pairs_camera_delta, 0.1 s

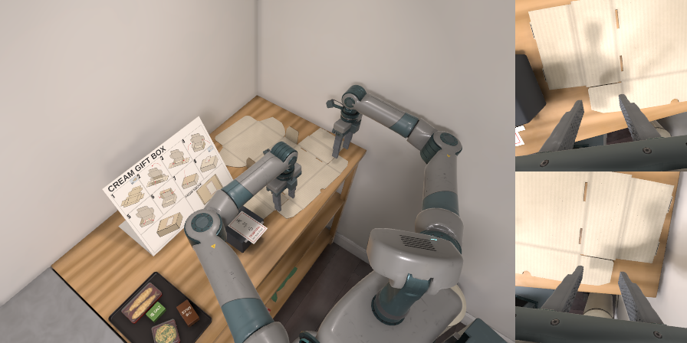R 338 -88 1517, -2 69 73, 69 -52 51, 64. L 99 107 1357, 7 61 79, 69 -60 40, 64. Base. Camera 1182, 0 -63 -77

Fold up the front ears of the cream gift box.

R: position x=+0 y=+4 z=+4 | L: position x=+0 y=+3 z=+4 | base forward=+0 left=+0 turn_left=+0.0
